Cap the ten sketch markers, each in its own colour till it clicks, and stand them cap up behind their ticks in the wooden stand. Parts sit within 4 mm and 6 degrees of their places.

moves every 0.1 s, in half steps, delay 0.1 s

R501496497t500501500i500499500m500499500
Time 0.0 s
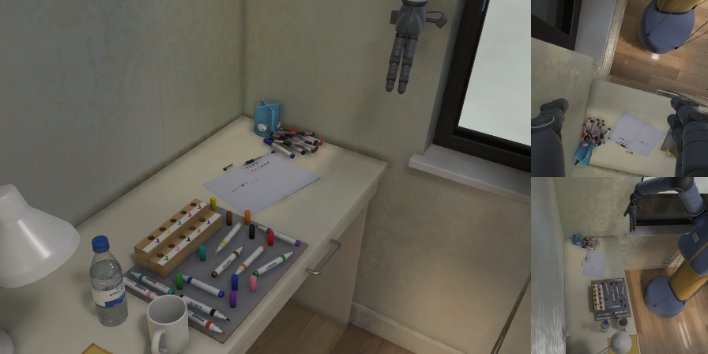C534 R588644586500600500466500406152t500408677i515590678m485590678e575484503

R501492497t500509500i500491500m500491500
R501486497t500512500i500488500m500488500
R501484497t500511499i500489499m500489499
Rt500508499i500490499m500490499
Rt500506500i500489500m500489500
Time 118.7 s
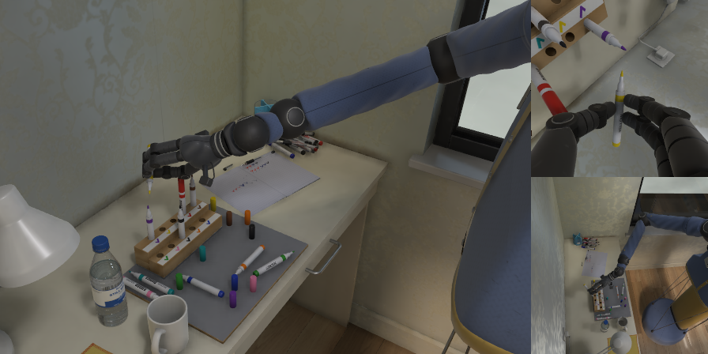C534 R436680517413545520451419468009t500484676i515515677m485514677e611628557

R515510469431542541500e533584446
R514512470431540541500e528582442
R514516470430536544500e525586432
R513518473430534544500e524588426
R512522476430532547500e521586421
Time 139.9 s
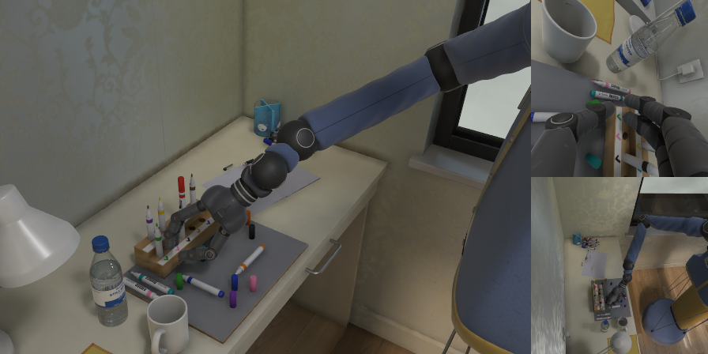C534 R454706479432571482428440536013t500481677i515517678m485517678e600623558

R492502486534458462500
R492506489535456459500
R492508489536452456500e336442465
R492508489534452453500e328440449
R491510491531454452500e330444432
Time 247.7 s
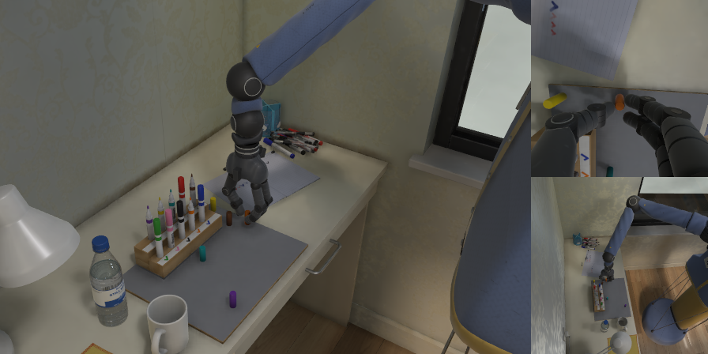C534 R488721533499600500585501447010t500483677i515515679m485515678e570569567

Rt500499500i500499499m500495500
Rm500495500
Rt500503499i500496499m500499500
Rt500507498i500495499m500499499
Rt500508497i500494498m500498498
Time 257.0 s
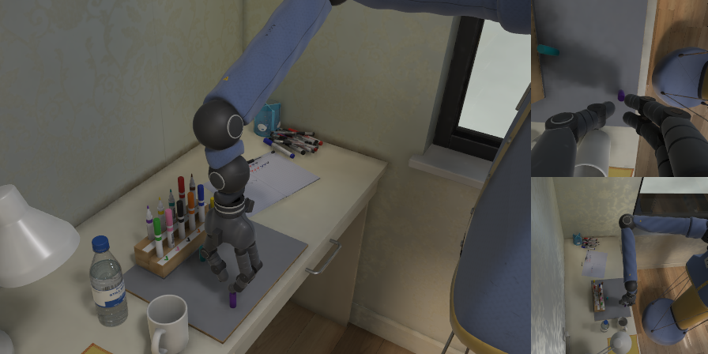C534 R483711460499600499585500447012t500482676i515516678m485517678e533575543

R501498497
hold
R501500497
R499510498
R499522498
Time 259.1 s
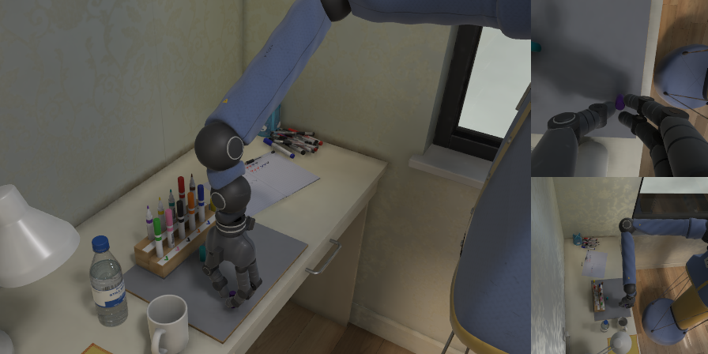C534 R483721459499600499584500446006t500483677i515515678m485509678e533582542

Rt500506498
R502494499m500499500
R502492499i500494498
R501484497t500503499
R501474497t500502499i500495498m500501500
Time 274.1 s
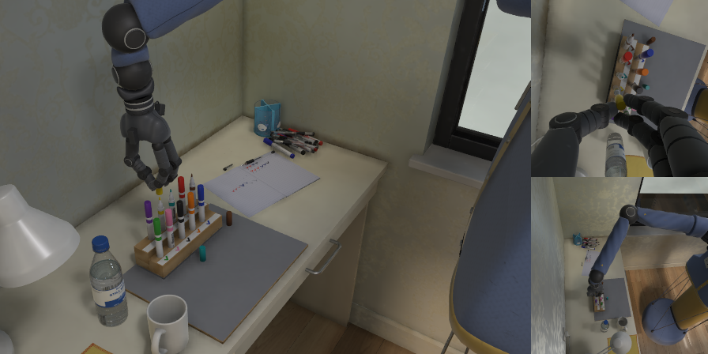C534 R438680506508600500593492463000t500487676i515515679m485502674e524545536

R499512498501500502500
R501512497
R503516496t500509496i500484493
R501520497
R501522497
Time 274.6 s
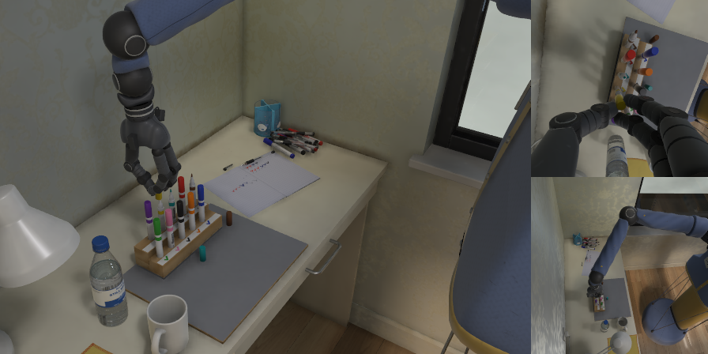C534 R437684506508600500593493463000t500487676i515515679m485502674e523548536

R501522497
R501520497
R502514499
R502512499
R501510497
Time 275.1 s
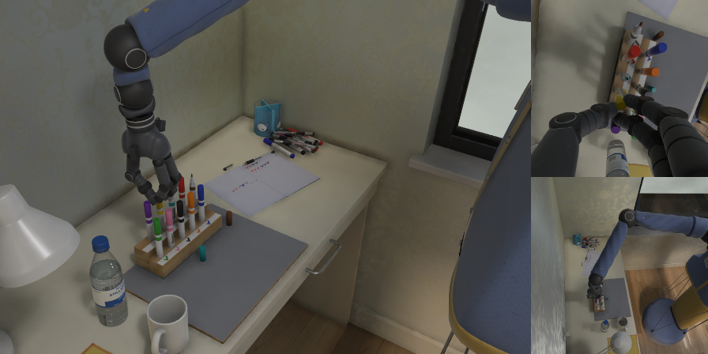C534 R437690506508600500593493463000t500487676i515514678m485502674e522551535

R503508496
hold
R501496497
R501486497
R504476498
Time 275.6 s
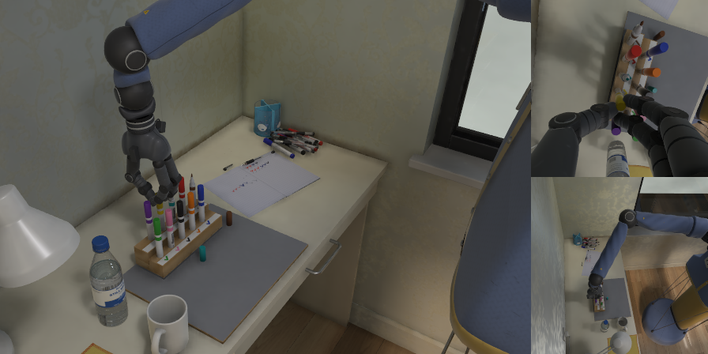C534 R437690506508600501593493463000t500487676i515514678m485502674e522551535

R503470496
R503478496
hold
hold
hold
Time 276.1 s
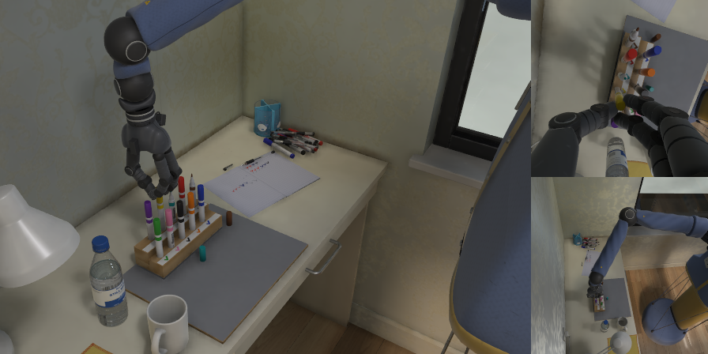C534 R438686506507600500593493463000t500487676i515514678m485502674e523549536

hold
hold
R501506497
R501514497
R501514497
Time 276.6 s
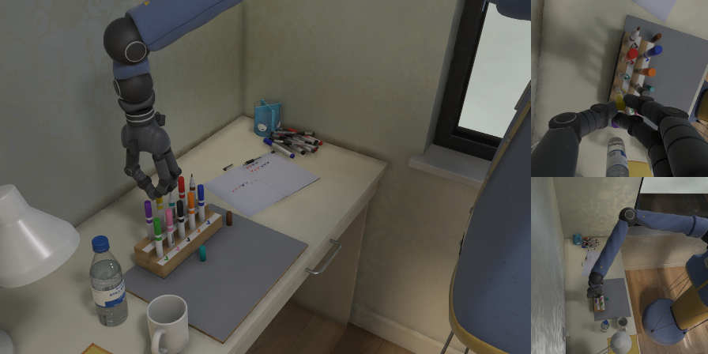C534 R437687506508600500593493463000t500487676i515514678m485502674e523550536

R501508497t500507498i500488495m500499500
Rt500502499i500496498
Rt500499500i500501500m500501500
Rt500498500i500502500m500503500
Rt500497500i500503500m500504500
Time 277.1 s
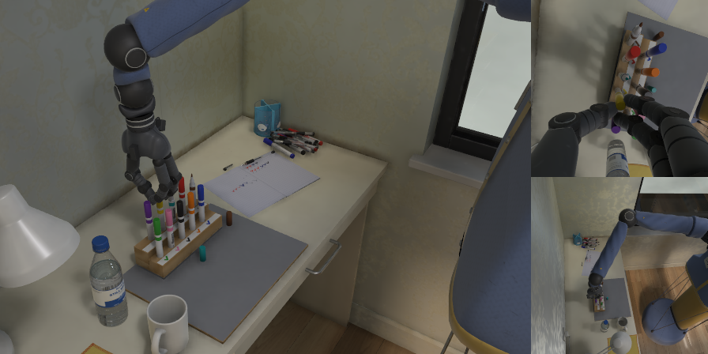C534 R437689506508600500593493463001t500485676i515516678m485501674e523551536

Rt500496499i500504499m500505500
Rt500495500m500511502
Rt500497500i500501500m500512503
Rm500510503
Rt500499501m500507502
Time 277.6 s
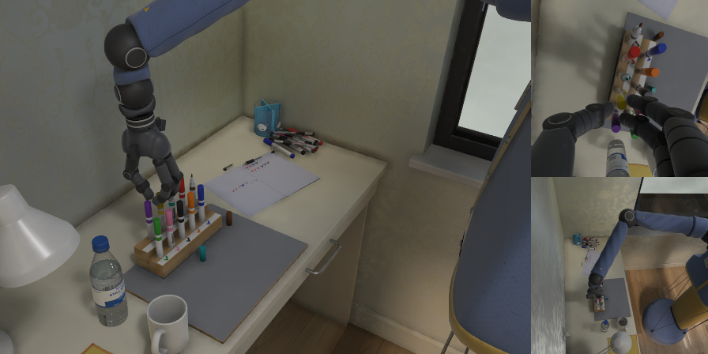C534 R437689506508600500593493463015t500480676i515520678m485514676e523551536

hold
hold
R501488497500498500500t500501499i500499499m500500501
R504476495500496500500t500506498i500495499m500496499
R516454492499486503500t500502500i500499500m500499500e512464510
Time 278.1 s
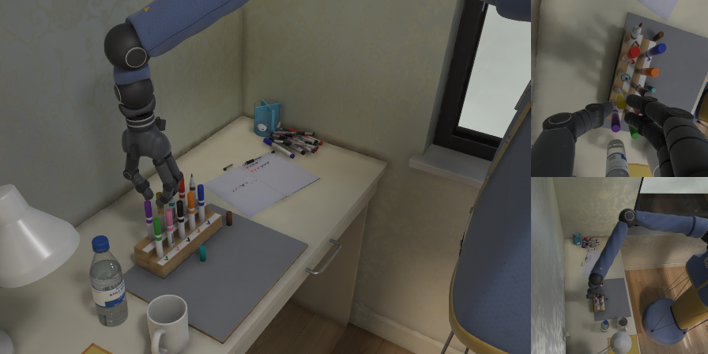C534 R437688506507600500593493464017t500480676i515519678m485519678e523550536

R531440486497476504500t500506499i500496499m500496499e529452525
R556454477496470505500t500499501i500500501m500500501e542464536
R579488469496466505500t500502500i500498500m500498500e550482543
R582526467496466505500t500498501i500501501m500501501e542504536
R574554469497470504500e531528529
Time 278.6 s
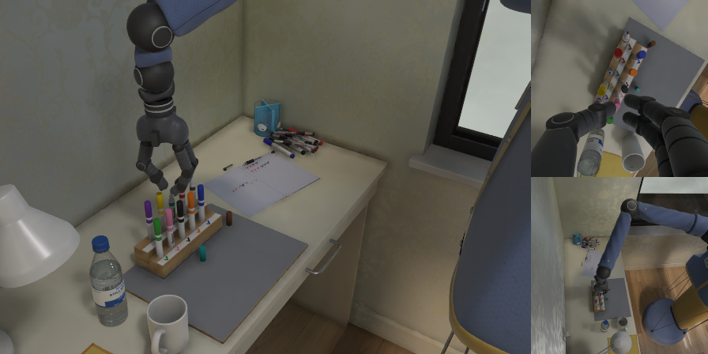C534 R449679501503600500599497486010t500483676i515516678m485516678e533541544

R558576473497472504500e520548521
R544586481497474504500m500501500e507550510
R527572488499480503500t500499500e504544507
R514550492499488503500e502536504
R505524497499494503500
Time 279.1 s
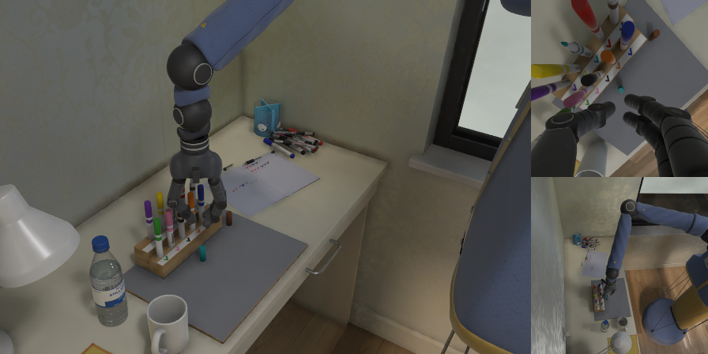C534 R463700496500600498599500512013t500482676i515517678m485517678e537552548

R501504497
hold
hold
R501526497502500499500
R501552497e499572498
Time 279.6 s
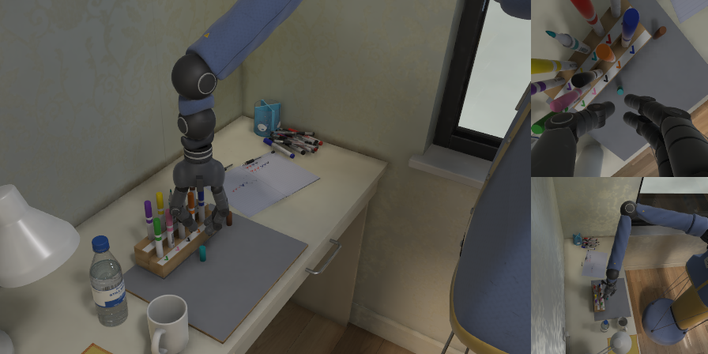C534 R464702496499600498599501514013t500481676i515517678m485517678e537552548

R501558497e502576499
R503552501e497552495
R502542499
R503530496
R501518497
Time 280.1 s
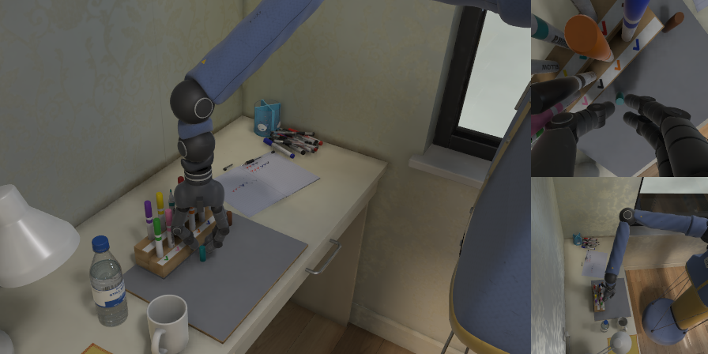C534 R464718496500600499599500514013t500481676i515517678m485517678e536567547

R501512497
R501508497
hold
hold
Rt500504500i500496500m500495500
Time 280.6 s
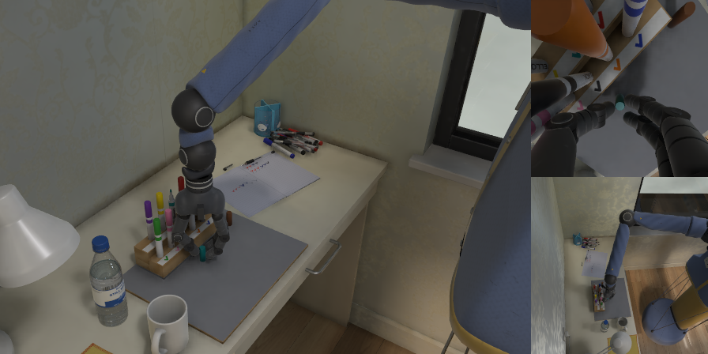C534 R464721496499600499599501514013t500481676i515517678m485517678e536569547

Rt500505500i500495500
Ri500495500m500495500
Rt500499500i500500499m500494500
Rm500494500
Rt500503499i500497499m500499499
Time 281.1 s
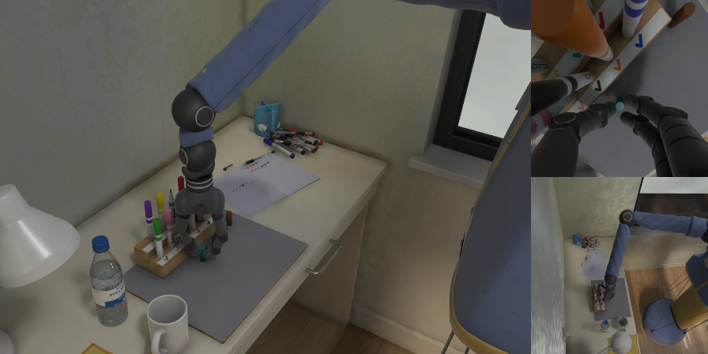C534 R464721496499600499599501514007t500484677i515515679m485511678e536569547

Rt500507498i500494499m500499499
Rt500507498m500499499
Ri500493498m500499499
R501494497
R501488497
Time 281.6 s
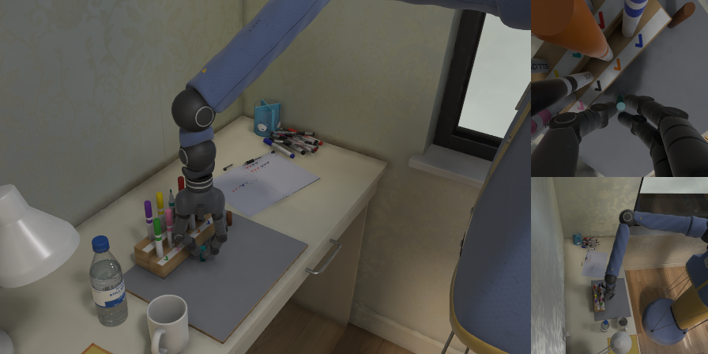C534 R464721496499600499599501514004t500486676i515515679m485508677e536569547

R501478497
R502468499
R502458499
R501456497
R500470496
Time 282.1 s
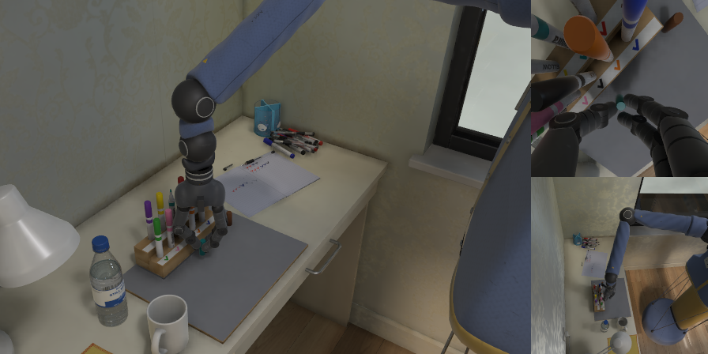C534 R464714496499600499599501514003t500486676i515515679m485508677e537565548

R501488497
hold
hold
R515486490502498499500t500505498i500491497m500499500
R529470482t500509496i500488495m500496498
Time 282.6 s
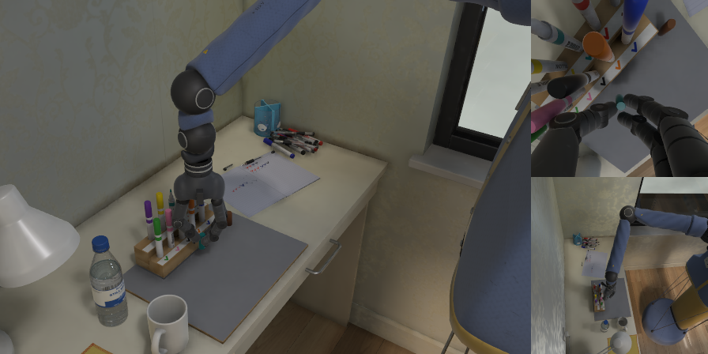C534 R464710496499600499599501514003t500486676i515515679m485508677e538562549

R529440487503500496500t500512494i500486494m500494497e506460506
R520414499503502494500t500512495
R492406515503500494500
R466414534503500494500i500485494
R444424548503500494500t500510496
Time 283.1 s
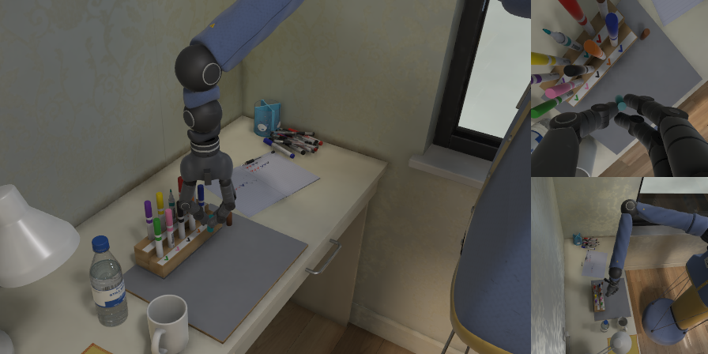C534 R467692496502600501599498515000t500488675i515515679m485503674e540548550

R432440555e473460476
R423456555503500496500e462476468
R419468552504500495500e455492463
R439484539e459502465
R462496522504500498500
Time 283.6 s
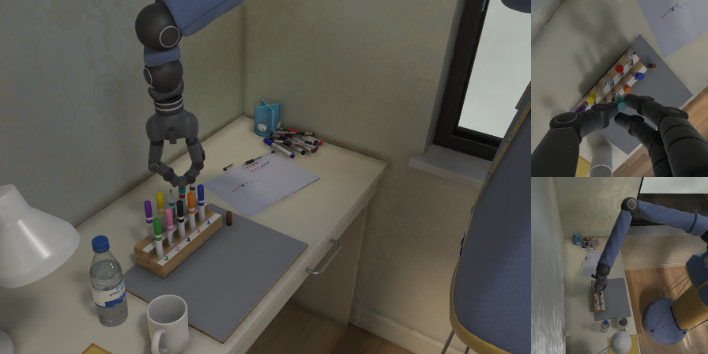C534 R449680510507600503599493514000t500488676i515515679m485503674e533541544

R482496509
hold
hold
R503498496501500502500
R501498497
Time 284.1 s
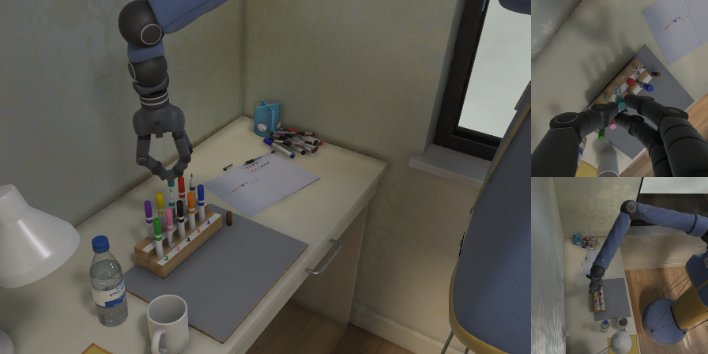C534 R444679514507600504599492514000t500488676i515515679m485503674e529541541

R499500498
R499506498
R500512496
R500514496499500503500
R501512497
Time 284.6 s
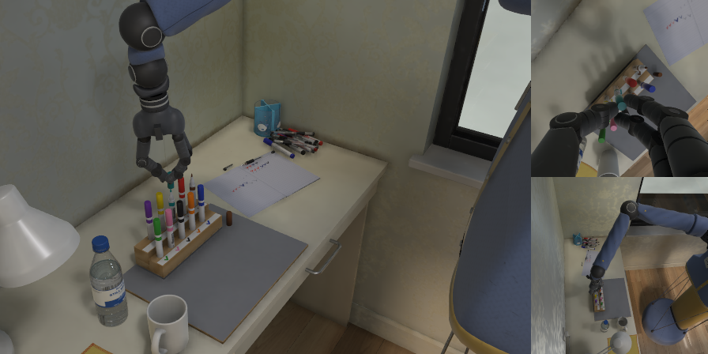C534 R444681514507600505599492514000t500488676i515515679m485503674e529543541

R504514498500500500500
R501518497
R501522497t500509496i500484493
R501524497
R501520497
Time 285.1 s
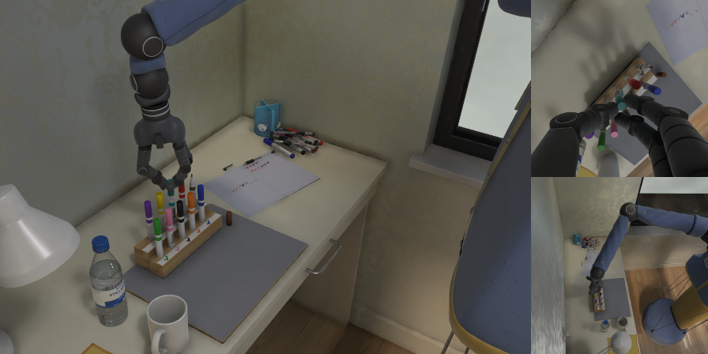C534 R444687514507600504599493514000t500488676i515515679m485503674e529546541

R501514497
R501510497
R503512496
R503512496
R501510497
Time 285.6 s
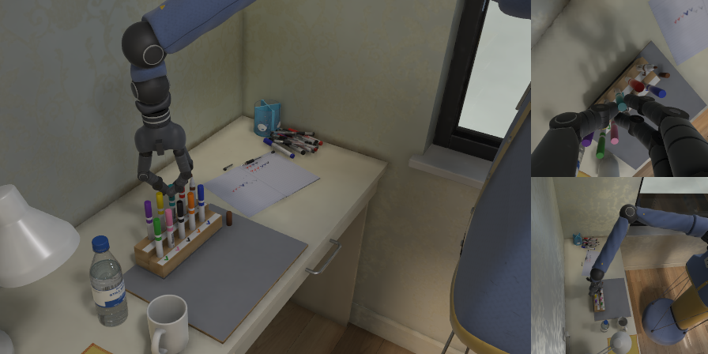C534 R444690514506600504599493514000t500488675i515515678m485503674e528549540

R501500497
R503490496
R503480496
R503472496
R503476496
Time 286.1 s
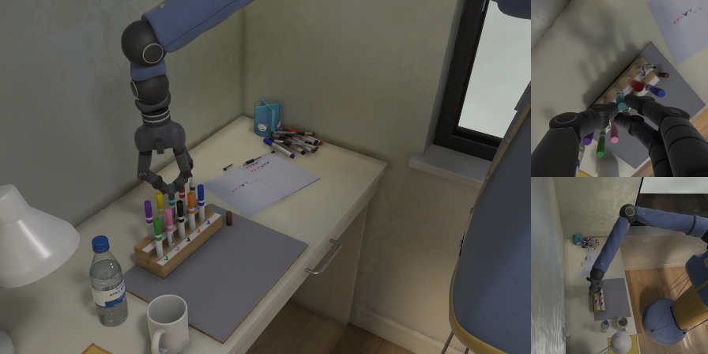C534 R444689514506600504599493514000t500488675i515515678m485503674e528548541

hold
hold
hold
R501510497
R501518497
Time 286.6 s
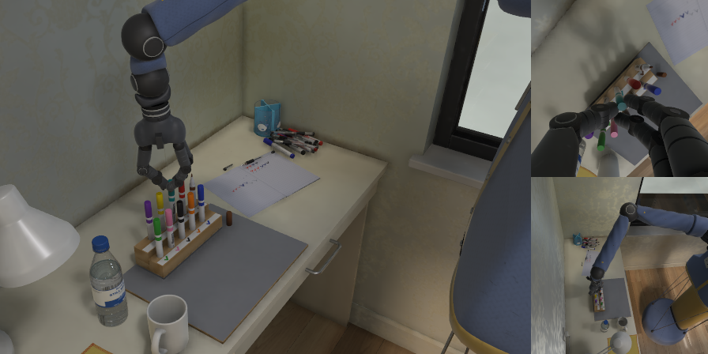C534 R444686514506600504599493514000t500488675i515515678m485503674e529547541

R501516497
R501506497t500507498i500487496m500499500
R501500497t500502499i500496499
Rt500499500i500501500m500501500
Rt500498500i500502500m500503500
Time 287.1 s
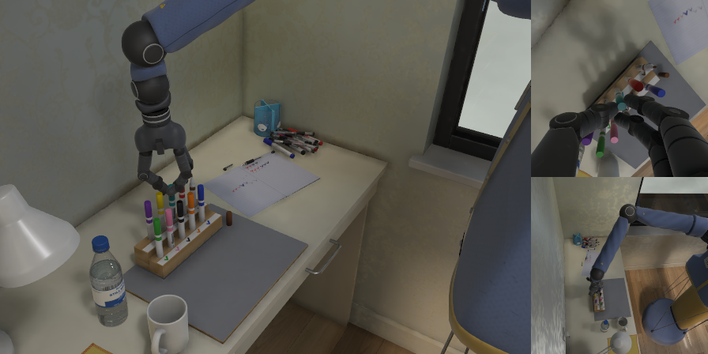C534 R444690514506600504599493514000t500487676i515516679m485502674e528549541

Rt500497500i500503499m500504500
Rt500496500i500504500m500505501
Rt500494500i500504499m500510502
Rt500496501i500501500m500511503
Rm500510503
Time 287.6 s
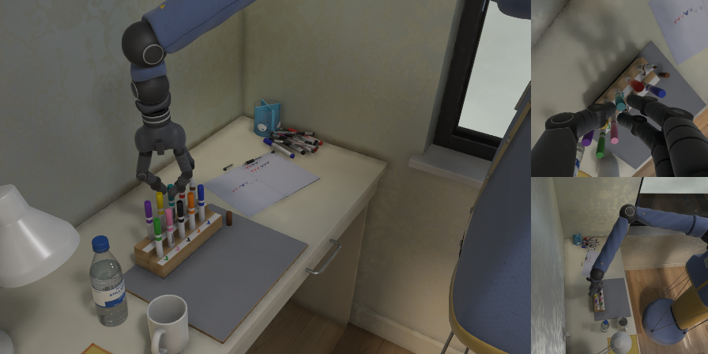C534 R444690514506600504599493514012t500481676i515521678m485511676e528549541

Ri500499500
Ri500499500
Rm500502500
hold
Rt500499500m500501500
hold
R501496497t500501500
R501486497500498500500t500504498i500497499m500498499
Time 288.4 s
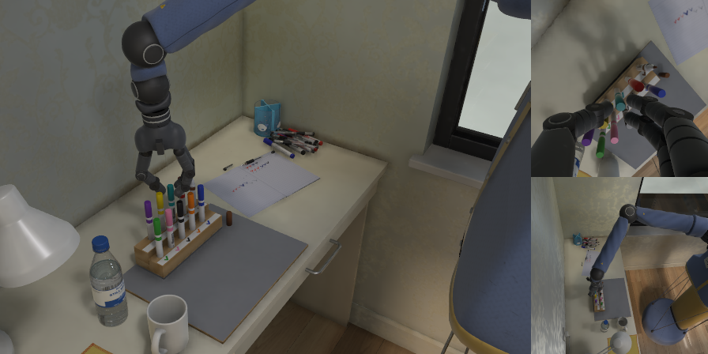C534 R444690514506600504599493514018t500479677i515520678m485519678e528549541

R504474498500492500500t500502500i500497500m500498500
R509448500498482501500t500504499i500496499m500497499
R519430506496472502500t500508497i500494498m500494498e525446516
R541434517496460500500t500501500i500499500m500499500
R562456526496452500500t500497501i500502501m500501501
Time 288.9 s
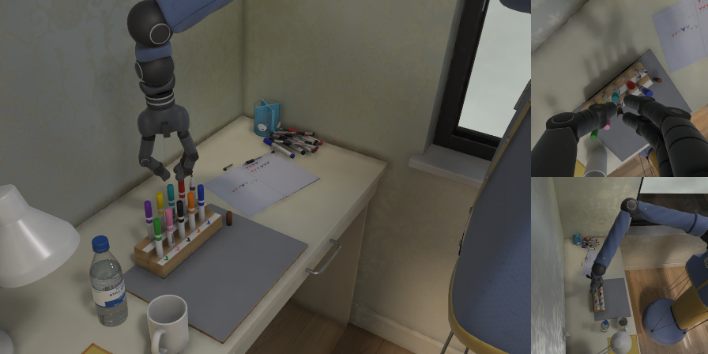C534 R447678515505600504595495531006t500486674i515514677m485515676e532540544

R573494536496452500500t500495502
R577530538496454500500
R572556534496458500500e562548548
R569566531496460500500e561560547
R562576528496462502500e547554534
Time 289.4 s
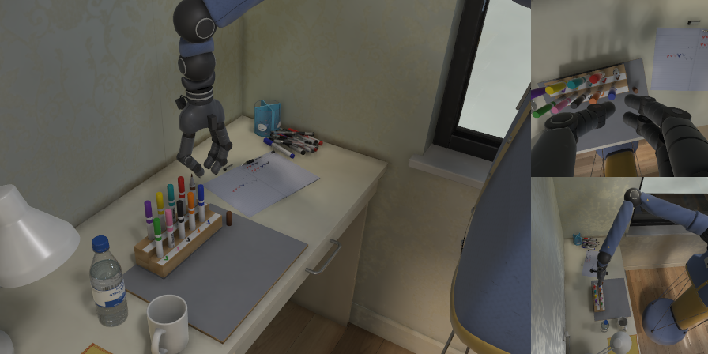C534 R466684525503600502572497569012t500482676i515517678m485516678e549538556

R553580524496464502500e546568532
R545586517496464502500e539578527
R538586516499464503500
R525572509499470503500
R511548503499478503500e517556507
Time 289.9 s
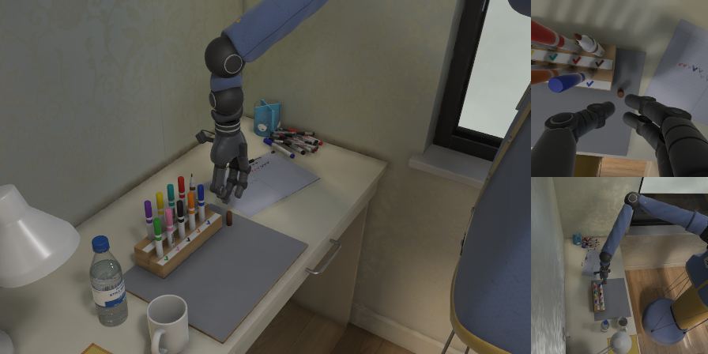C534 R479707532501600500544500590013t500482676i515517678m485516678e560554563

R504522498
hold
R501496497501500502500
hold
R499498498
